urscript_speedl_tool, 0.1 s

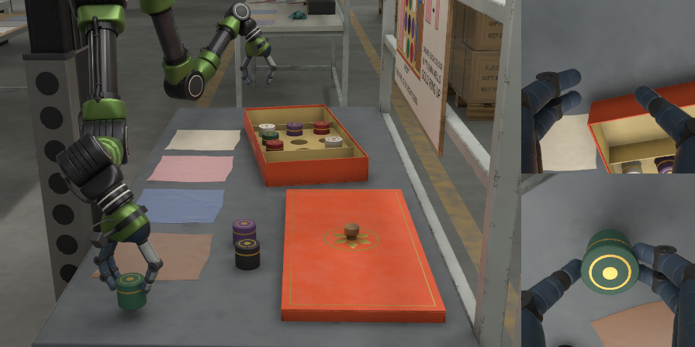R -245 612 1127, 0 100 0, -93 0 38, 44, tips 0 -30 145, 12 30 147, -12 31 147. L -17 535 2442, 0 100 1, 98 0 -22, 50, tips 0 34 145, 12 -33 147, -12 -33 147. Base. Camera 1480, -1 34 94, 100 2 0

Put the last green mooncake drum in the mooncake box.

speedl(in_tool([-0.130, -0.037, -0.116, 0.00, 0.01, -0.19]), a=5) # right
rq_move(195) # right
set_thumb([0.000, 0.000, 0.000]) # right
set_index([0.000, 0.000, 0.000]) # right
set_middle([0.000, 0.000, 0.000]) # right
speedl(in_tool([-0.003, 0.001, -0.002, 0.00, 0.00, 0.00]), a=5) # left
rq_move(154) # left
set_thumb([0.000, 0.000, 0.000]) # left
set_index([0.000, 0.000, 0.000]) # left
set_middle([0.000, 0.000, 0.000]) # left
set_base([0.000, 0.000, 0.00])
